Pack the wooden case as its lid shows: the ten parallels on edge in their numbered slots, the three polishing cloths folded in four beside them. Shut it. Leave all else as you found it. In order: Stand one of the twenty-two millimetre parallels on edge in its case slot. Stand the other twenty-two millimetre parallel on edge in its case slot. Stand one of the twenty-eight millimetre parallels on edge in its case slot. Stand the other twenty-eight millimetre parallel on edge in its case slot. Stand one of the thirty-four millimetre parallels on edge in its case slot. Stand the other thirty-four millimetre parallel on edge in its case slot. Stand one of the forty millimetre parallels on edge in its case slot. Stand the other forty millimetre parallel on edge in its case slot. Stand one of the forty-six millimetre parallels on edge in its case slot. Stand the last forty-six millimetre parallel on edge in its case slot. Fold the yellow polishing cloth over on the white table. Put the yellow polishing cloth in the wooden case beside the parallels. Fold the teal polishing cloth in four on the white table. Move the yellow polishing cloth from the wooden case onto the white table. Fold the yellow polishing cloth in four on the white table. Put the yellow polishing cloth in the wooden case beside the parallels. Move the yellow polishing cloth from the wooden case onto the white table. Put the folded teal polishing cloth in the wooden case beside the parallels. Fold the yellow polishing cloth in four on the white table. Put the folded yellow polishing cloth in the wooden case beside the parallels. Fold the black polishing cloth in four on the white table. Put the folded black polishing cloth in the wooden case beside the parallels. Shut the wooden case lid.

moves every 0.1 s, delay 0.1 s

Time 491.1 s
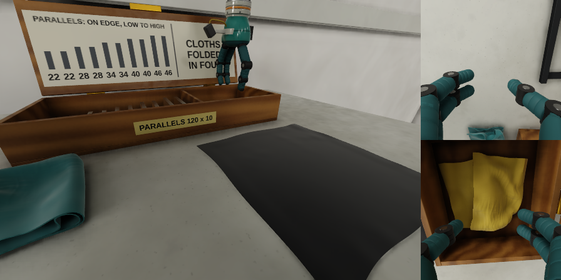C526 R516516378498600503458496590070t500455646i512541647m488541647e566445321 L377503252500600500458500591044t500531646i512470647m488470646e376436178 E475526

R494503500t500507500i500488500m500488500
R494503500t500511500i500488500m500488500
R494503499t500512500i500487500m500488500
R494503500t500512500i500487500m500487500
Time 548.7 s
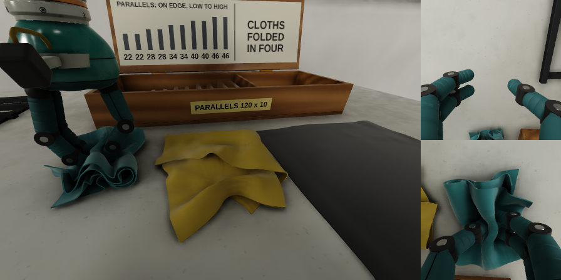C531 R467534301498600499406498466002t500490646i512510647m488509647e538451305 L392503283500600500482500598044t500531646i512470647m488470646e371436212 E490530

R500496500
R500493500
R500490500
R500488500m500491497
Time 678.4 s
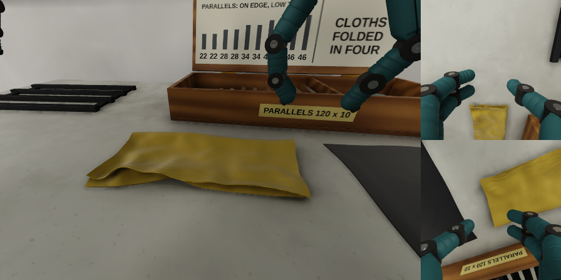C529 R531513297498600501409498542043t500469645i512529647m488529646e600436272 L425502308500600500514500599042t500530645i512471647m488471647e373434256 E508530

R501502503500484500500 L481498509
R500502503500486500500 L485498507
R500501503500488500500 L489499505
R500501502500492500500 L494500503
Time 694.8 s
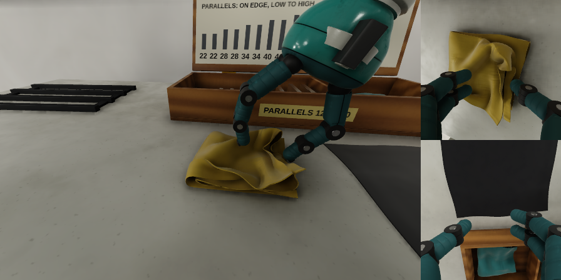C529 R591501295498600500401498514051t500466645i512534647m488534646e631438231 L519529297463593505592537487051t500534646i512467647m488467647e475439295 E508530

L501499500
L502498500
L503497499
L505495499500500498500
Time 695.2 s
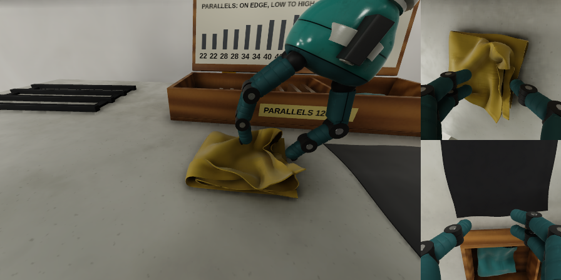C529 R591501295498600500401498514051t500466645i512534647m488534646e631438231 L520528297463593505592537487051t500534646i512467647m488467647e476439294 E508530

L506493499500500497500
L506491499499500496500
L506489499499500496500
L504487500499500494500
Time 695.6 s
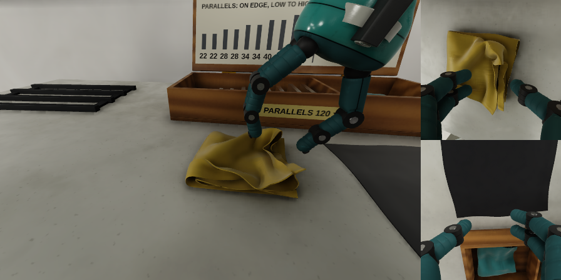C529 R591501295498600500401498514051t500466645i512534647m488534646e631438231 L522525296468594505594533487051t500534646i512467647m488467647e475437294 E508530

L500485500499500492500
R500500500 L496483501499500490500
L494482501498500489500
L493484502498500490500
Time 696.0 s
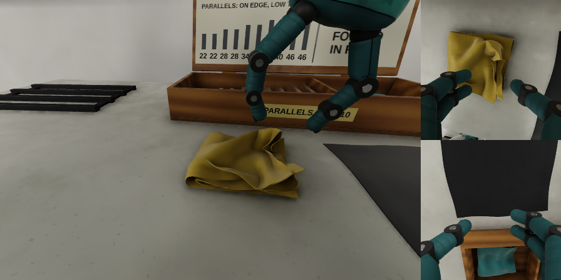C529 R591501295497600500401497514051t500466645i512534647m488534646e631438231 L522518296480598503597520486051t500535646i512467647m488467647e467433296 E508530

L494487501499500492500
L496492501499500495500
L499496500499500497500
L500499500
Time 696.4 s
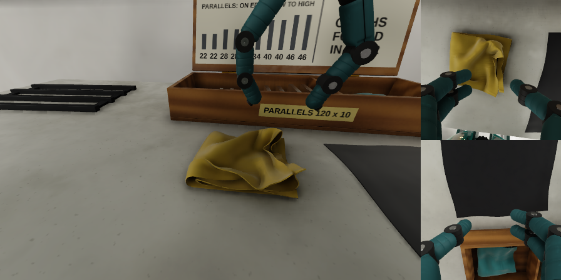C529 R591501295498600500401498514051t500466645i512534647m488534646e631438231 L520513297491600501599509486051t500535646i512467647m488467647e457429297 E508530

hold
hold
L498500500
L497499500
L492498501500499500500e493495499
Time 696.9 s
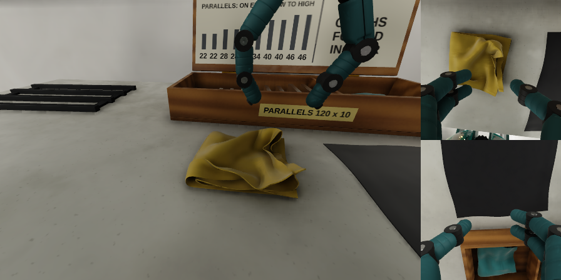C529 R591501295498600500401498514051t500466645i512534647m488534646e631438231 L520513297491600501599509486051t500535646i512467647m488467647e455429297 E508530

L487496503500498499500e486493499
R500500500 L481494503500497499500
L475493504500496499500
R499501500 L472493504500496499500
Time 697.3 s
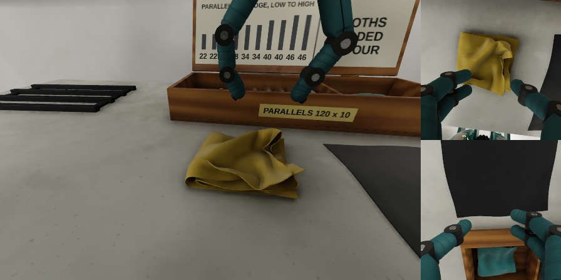C529 R591501295497600500401497514051t500466645i512534647m488534646e631438231 L515512298492600501599508489051t500535646i512467647m488467647e450427297 E508530

R496500500t500501500i500499500m500499500 L471492505500496499500
R488501501t500500501 L470491505500496499500
R479502502500501500500i500499500m500500501 L470491504500496499500
R471503503t500503500i500497500m500497500 L469492504500496499500e467494492
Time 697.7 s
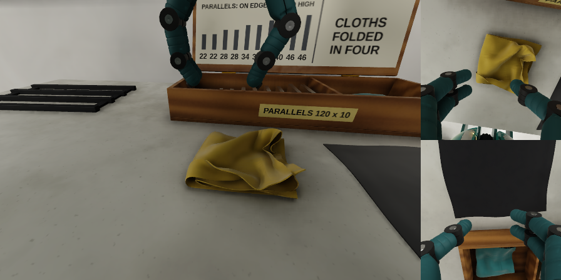C529 R589501295498600500401498514050t500466645i512533647m488533646e630438233 L502508299494600501600506495051t500535646i512467647m488467647e435425296 E508530

R464503503500501500500 L469492505500495499500e466494490
R461503503t500504499 L469492505499494499500e467497490
R462504502500501500500t500502500i500498500m500497500 L469494505499493499500t500499500i500501500e469500490
R462503503t500503500i500498500 L469494505500492499500e468498487
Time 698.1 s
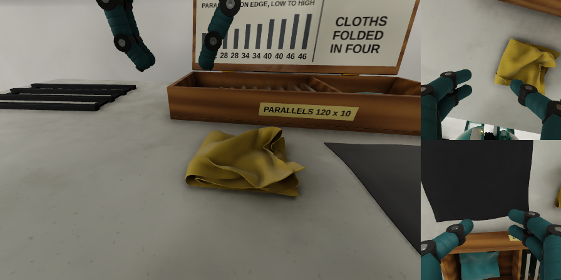C529 R574502297498600500401498516045t500469645i512531647m488531646e626437243 L489504301496600500600504503051t500535646i512467647m488467647e421423292 E508530

R461506503500502501500i500497500m500497500 L468499504500490500500m500501500
R461503504t500503500 L467497505500489500500
R461503503500501500500i500497500m500497500e477495527 L467498506500489500500t500499500i500501500
R462505503500501500500t500503500 L466499505500488501500
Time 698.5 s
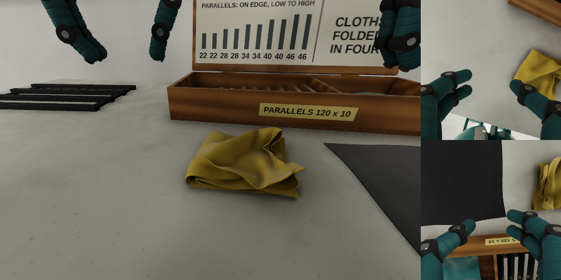C529 R557504298498600501402497518040t500471645i512528647m488528647e618436255 L475502303498600500598502517049t500534646i512467647m488467647e407423286 E508530

R463505503500501500500t500501500 L467499505500488501500m500501500
R466506502500501500500 L467499505500488500500
R469506502500501501500t500499500 L467499505500488500500t500499500i500501500m500502500
R472507502500501501500 L467499505500489500500m500501500
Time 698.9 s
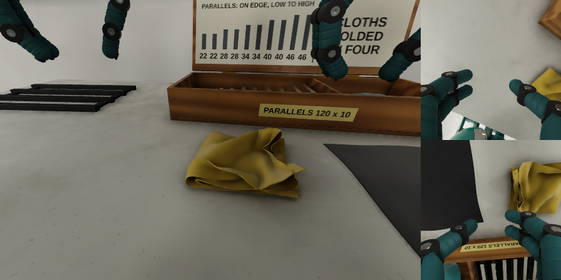C529 R540506299498600501402498519036t500474645i512526647m488526646e607436266 L460502305498600499594502535048t500533646i512468647m488468647e394426279 E508530

R473509502500501500500 L468499505500489500500e480503481
R473509502500501500500 L467499505500488501500
R473508502500501500500e477500514 L466498505500488501500t500499500i500501500m500502500
R473508502500501500500e477500513 L466499505500488500500m500501500
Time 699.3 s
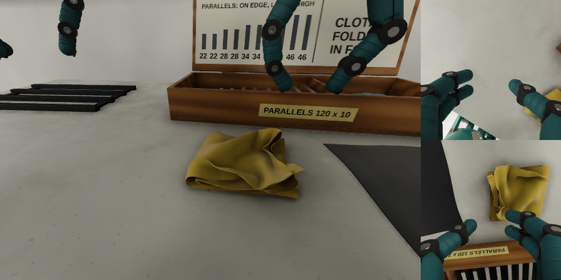C529 R528510300498600500402498521036t500473645i512526647m488526646e597437274 L446502308498600499586502551047t500532646i512469647m488469647e385428271 E508530

R473508502500501500500e476503513 L467499505500488500500
R474509502e478505512 L467499504500488500500t500499500
R474508502500501501500e477505511 L468498504500488500500i500501500m500501500
R473509501e476504510 L469499504500489501500
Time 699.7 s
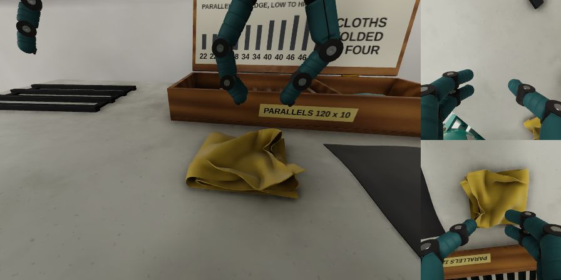C529 R516514302498600500402498522036t500473645i512526647m488526646e587438280 L432501310499600498575502566045t500532646i512469647m488470647e377432262 E508530

R474508502500501500500e476505509 L472499505500490501500
R478507502500501500500 L476499504500492500500
R482506501500501500500 L482500502500494500500
R488504500 L490500501500496500500
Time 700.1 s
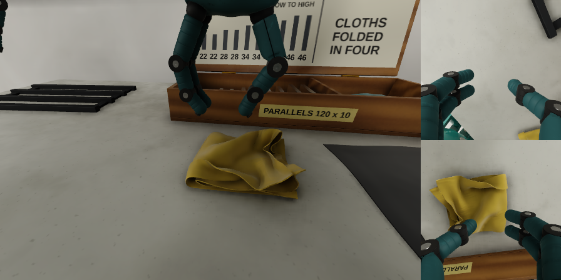C529 R505517302498600500403498524036t500473645i512526647m488526646e576441284 L419501312499600498565502576044t500531646i512470647m488471647e372435256 E508530

R494502500 L496499501
hold
L500500500
hold
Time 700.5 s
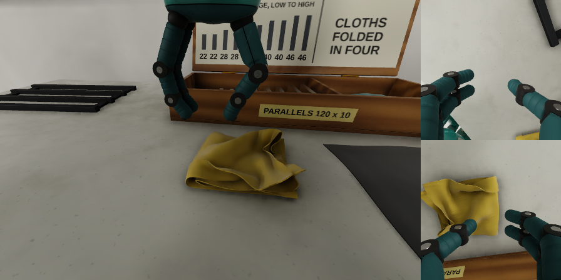C529 R502519302498600500403498524036t500473645i512526647m488526646e573442285 L416501312499600498562502579044t500531646i512470647m488471647e372436255 E508530

hold
R500501500
R500503500
R500508501500500499500
R500512501500500498500
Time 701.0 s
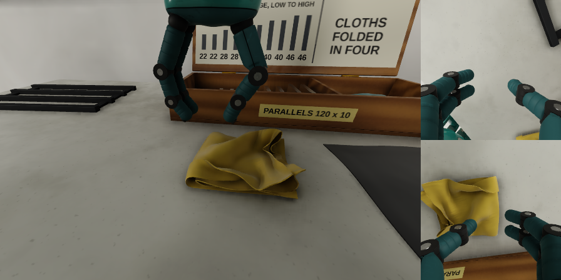C529 R502519302498600500403498524036t500473645i512526647m488526646e573442285 L416501312499600498562502579044t500531646i512470647m488471647e372436255 E508530

R500516501499500497500
R499518501499501497500
R499519501500500497500
R500517500500500498500
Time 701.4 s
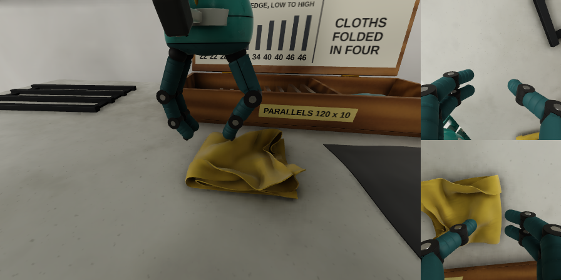C529 R502527303502600499403502524036t500473645i512526647m488526646e570446286 L416501312499600498562502579044t500531646i512470647m488471647e372436255 E508530

R500514500e494505502
R499511500500500499500
R500508500
R500506501
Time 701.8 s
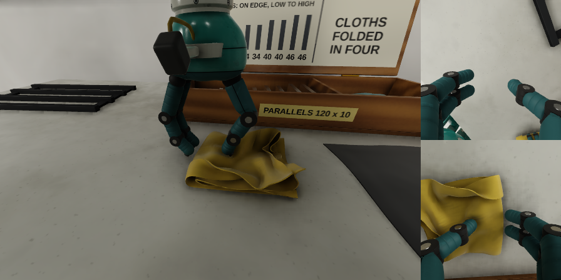C529 R502532303504600499403505524036t500473645i512526647m488526646e567448287 L416501312499600498562502578044t500531646i512470647m488471647e371436255 E508530

R500506500
R500505500
R500503500
hold
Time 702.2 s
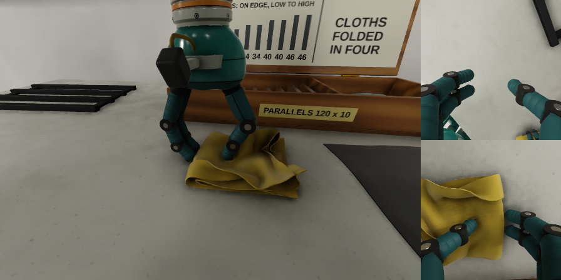C529 R502535303504600499403505524036t500473645i512526647m488526646e567450288 L416501312499600498562502579044t500531646i512470647m488471647e371436255 E508530

R500501500
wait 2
Rt500504500i500495500m500495500
hold
Rt500504500i500495500
Rt500504500i500495500m500495500
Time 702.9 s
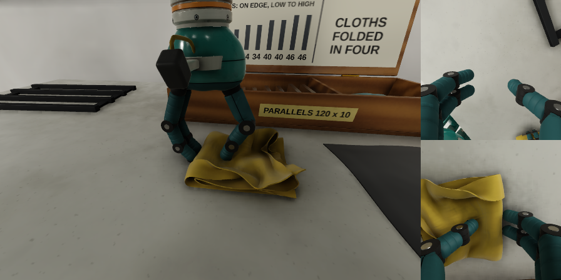C529 R502535303505600499403505524030t500475645i512523647m488522646e567450288 L416501312499600498562502579044t500531646i512470647m488471647e372436255 E508530

Rt500504500i500495500m500495500
Rt500504500i500495500
Rt500504500i500495500m500495500
Rt500504500i500495500m500495500
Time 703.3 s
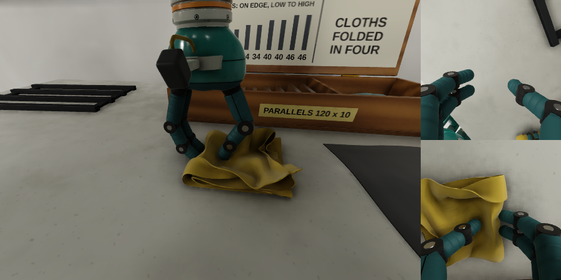C529 R502535303505600499403505524022t500479645i512517647m488518646e567450288 L416501312499600498562502578044t500531646i512470647m488471647e371436255 E508530

Rt500504500i500495500m500495500
Rt500504500i500495500m500495500
Rt500505500i500495500m500495500
Rt500505500i500494500m500494500
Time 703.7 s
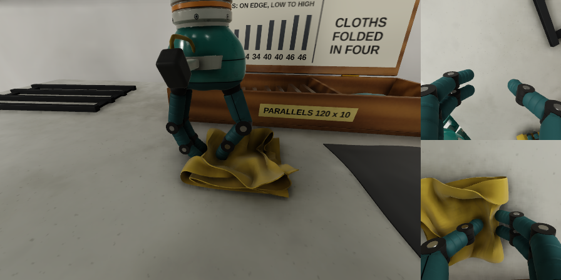C529 R502535303505600499403505524014t500482646i512513647m488513647e567450288 L416501312499600498562502578044t500531646i512470647m488471647e372436255 E508530

Rt500505500i500494500m500494500
Rt500506500i500494500m500494500
Rt500500499i500493499m500494499
Ri500493499m500493499
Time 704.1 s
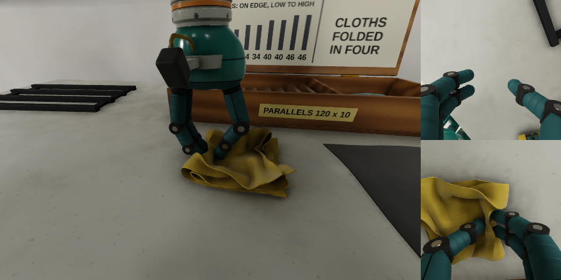C529 R502535303505600499403505524006t500485646i512508648m488508647e567450288 L416501312499600498562502578044t500531646i512470647m488471647e371436255 E508530

Rt500499499i500493499m500493499
Rt500505499i500497499m500498499
Rt500509498i500496498m500497498
Rt500511497i500495497m500496497
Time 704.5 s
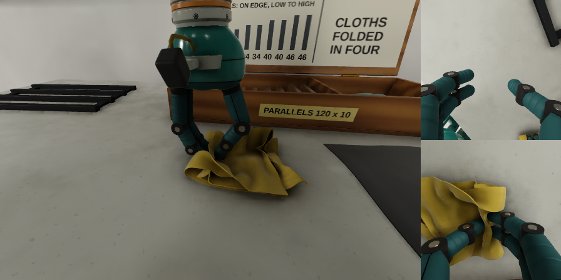C529 R502535303505600499403505524003t500484645i512503647m488504647e567450288 L416501312499600498562502578044t500531646i512470647m488471647e372436255 E508530

Rm500495497
hold
hold
hold
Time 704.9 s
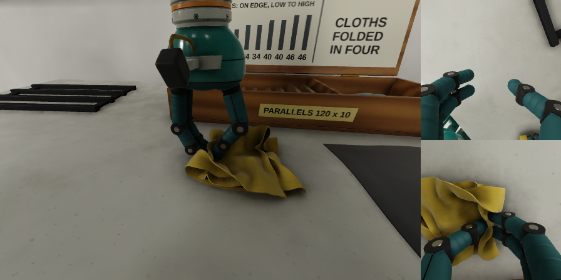C529 R502535303504600499403505524000t500487645i512504647m488504646e567450288 L416501312499600498562502579044t500531646i512470647m488471647e372436255 E508530

hold
Rt500503498i500500498m500500499
R501501500t500492500i500514500m500514501
Rt500483501i500524500m500524501
Rt500480501i500526500m500525500
Rt500482501i500518500m500517500
Rt500487500i500508500m500511500
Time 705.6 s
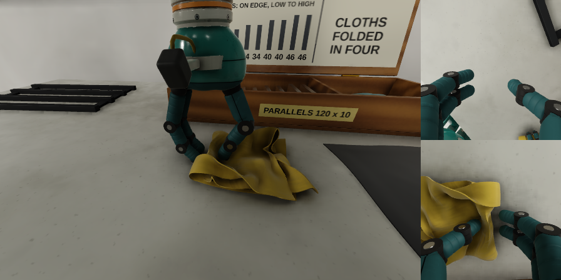C529 R502535303504600499403505524030t500475645i512523647m488522647e567450288 L416501312499600498562502579044t500531646i512470647m488471647e372436255 E508530

Rt500491500m500505500
Rt500495500i500501500m500504500
Rt500501500
R501501499t500505500i500502500
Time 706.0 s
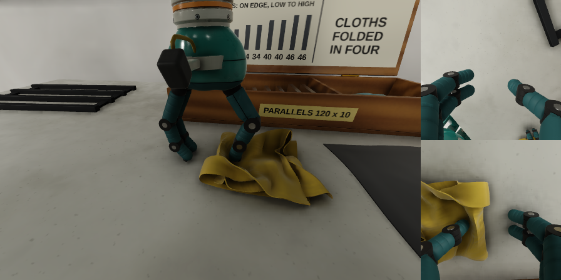C529 R502535303504600499403504524052t500462645i512530646m488532646e567450288 L416501312499600498562502579044t500531646i512470647m488471647e371436255 E508530

Rt500506500
R501501500
R501501500t500503500
R501501500t500502500m500499500
R501501500t500502500
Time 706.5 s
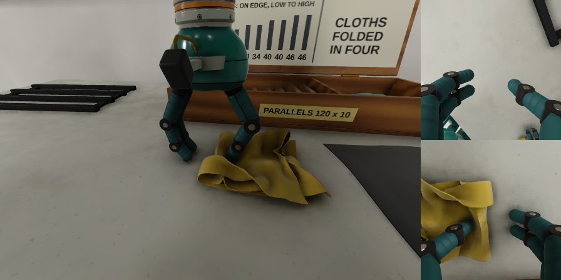C529 R502535303504600499403504524048t500468645i512532646m488533646e568450288 L416501312499600498562502579044t500531646i512470647m488471647e372436255 E508530

R501501500
R502501500m500498500
Ri500499500
Rm500498501
R501501500m500498501
R502498500
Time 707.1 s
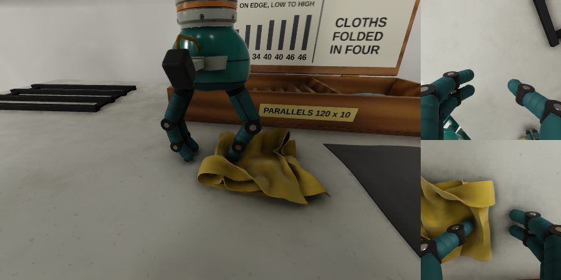C529 R503535303504600499403504524046t500469645i512532646m488532646e568450288 L416501312499600498562502579044t500531646i512470647m488471647e372436255 E508530

R502495500m500498500
R502490500t500499500
R503486500m500500499
R504483499
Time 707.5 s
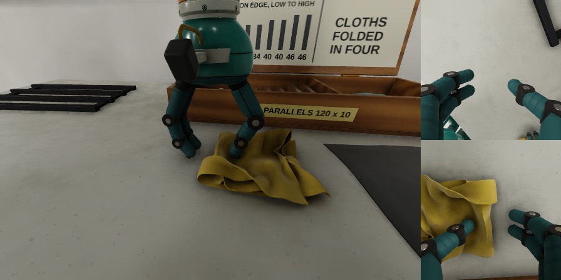C529 R504532303504600499403504524045t500469645i512531646m488530647e569449287 L416501312499600498562502578044t500531646i512470647m488471647e371436255 E508530

R505480499m500501500
R505477500
R504477500e506484495
R504482500
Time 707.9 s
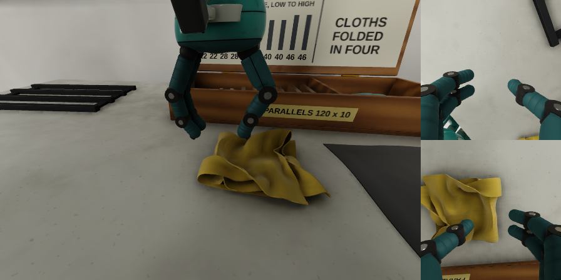C529 R505524302504600499403504524046t500468645i512531646m488531647e572444286 L416501312499600498562502578044t500531646i512470647m488471647e371436255 E508530

R504487499
R503493499
R501497500
hold
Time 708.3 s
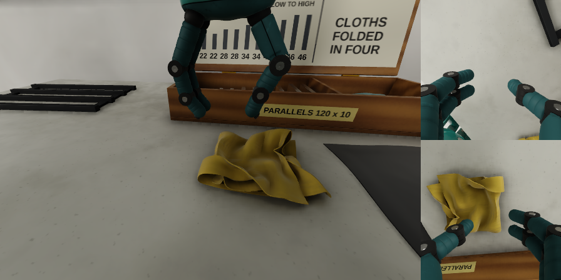C529 R507518302504600499403504525046t500468645i512531646m488531647e574440284 L416501312499600498562502579044t500531646i512470647m488471647e372436255 E508530

hold
R500501500
R501503500i500499500
R501507500500499501500
R501511500500498501500t500501500m500499500
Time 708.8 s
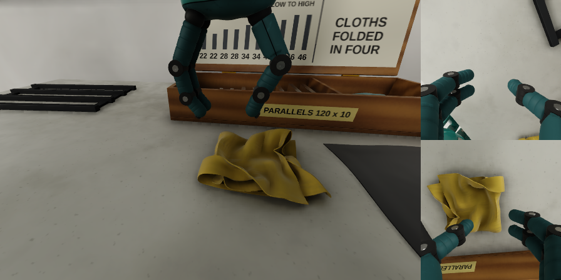C529 R507518302504600499403504524046t500468645i512531646m488531647e574440284 L416501312499600498562502579044t500531646i512470647m488471647e371436255 E508530

R502515500500498502500i500499500
R502517500500498502500
R503518500500498502500t500504499i500497499m500496499
R502517500501498502500t500501500i500499500m500499500
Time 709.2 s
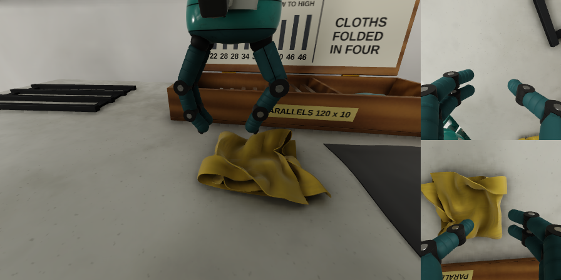C529 R508524302502600499402502521044t500469645i512530646m488530647e576444285 L416501312499600498562502579044t500531646i512470647m488471647e372436255 E508530

R502515500
R501512500500499501500
R500509500
R500507500e497501501
